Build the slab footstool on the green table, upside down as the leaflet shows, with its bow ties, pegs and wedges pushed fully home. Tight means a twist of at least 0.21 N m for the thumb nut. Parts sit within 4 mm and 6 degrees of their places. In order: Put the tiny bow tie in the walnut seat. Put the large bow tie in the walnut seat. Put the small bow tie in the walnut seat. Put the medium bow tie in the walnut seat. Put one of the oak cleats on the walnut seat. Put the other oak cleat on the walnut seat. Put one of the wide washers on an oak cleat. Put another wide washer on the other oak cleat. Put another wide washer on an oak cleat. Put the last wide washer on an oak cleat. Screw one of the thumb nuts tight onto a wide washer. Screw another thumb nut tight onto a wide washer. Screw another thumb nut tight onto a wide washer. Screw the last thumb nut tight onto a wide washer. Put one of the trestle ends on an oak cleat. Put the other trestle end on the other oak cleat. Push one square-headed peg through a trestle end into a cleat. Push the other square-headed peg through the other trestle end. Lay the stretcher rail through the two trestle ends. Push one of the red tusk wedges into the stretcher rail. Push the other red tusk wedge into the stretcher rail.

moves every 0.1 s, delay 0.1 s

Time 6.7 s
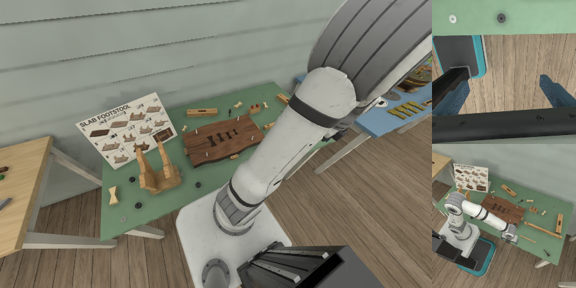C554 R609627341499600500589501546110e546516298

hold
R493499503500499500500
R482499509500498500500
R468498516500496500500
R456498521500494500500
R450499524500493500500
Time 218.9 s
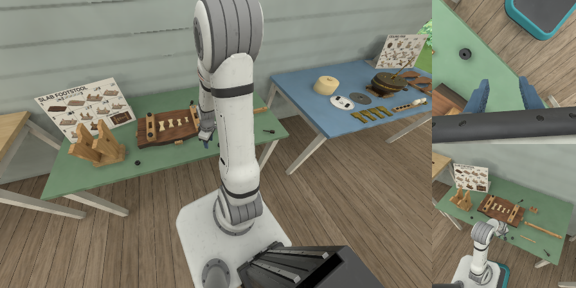C554 R491659367501600500463501407046e508520321

B457510435
B464508448
R499500501 B471507459
B477508473
B484508488
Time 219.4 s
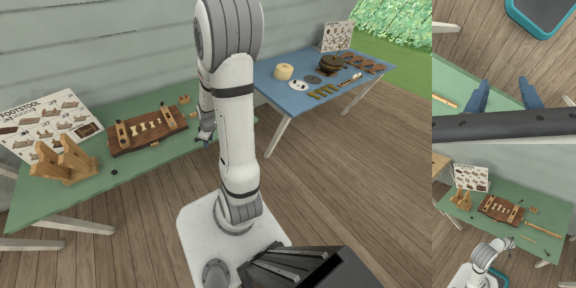C554 R490660366500600500462500407046e505521319

R498500499 B492507497
hold
hold
hold
hold
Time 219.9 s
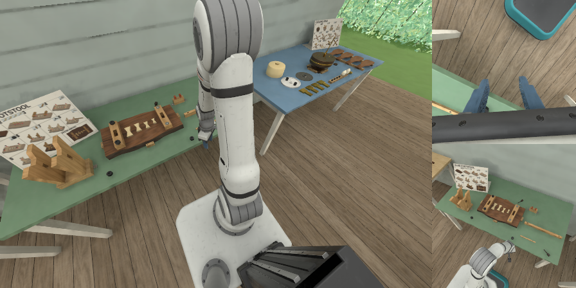C554 R491660366501600500462500407046e505520321

R500500501
hold
hold
R497499504500491500503 B500500500
R493498508500480500500
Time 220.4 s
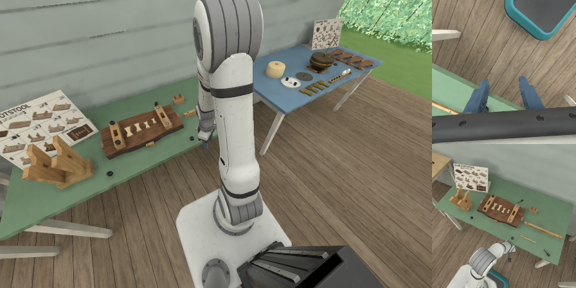C554 R490660366501600500464500407046e505521321

R489499512500469500500
R487500515500460500500
R485502517500455500500
R485504518500453500500
R485507517500452500500
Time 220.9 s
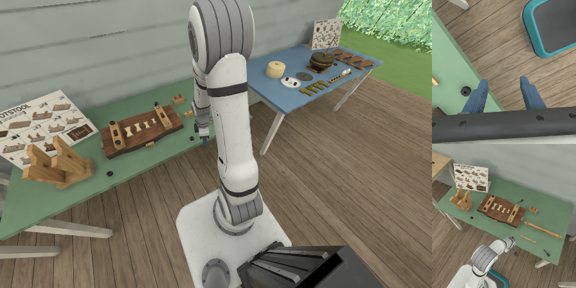C554 R484660374501600500530500405049e501524326

R485509517500452500500
R486511517500452500500
R486512516500452500500
R486513516500452500500
R486515516501452500500
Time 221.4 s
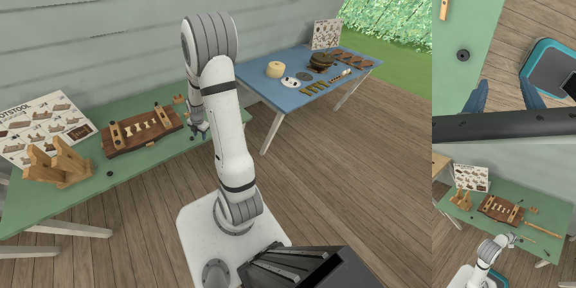C554 R476665383500600500593500464049e496530335

R487516516501452500500
R487515515500452500500
R486515515500452500500
R486516516500452500500
R486516516500452500500
